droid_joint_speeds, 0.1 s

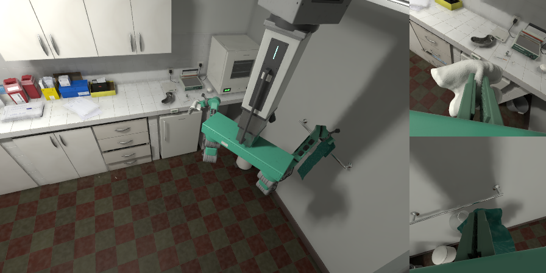R joints 15 16 86 48 23 -117 -131, 563 -463 505, 68 -48 -55, -58 -82 0, 3. L joints 35 -10 69 81 105 113 -9, 358 666 335, 12 83 -54, 99 -14 0, 9. Torso joints 405. Base. Camera -924 -247 1512, 59 36 -72, 62 -78 12

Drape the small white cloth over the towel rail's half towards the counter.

[0.13, 0.64, -0.82, -0.12, -0.06, 0.42, -0.23, 1.00, -0.29, 0.25, 0.04, -0.19, 0.24, -0.04, -0.21, 0.96, 0.005, 0.000, 0.000, 0.00]
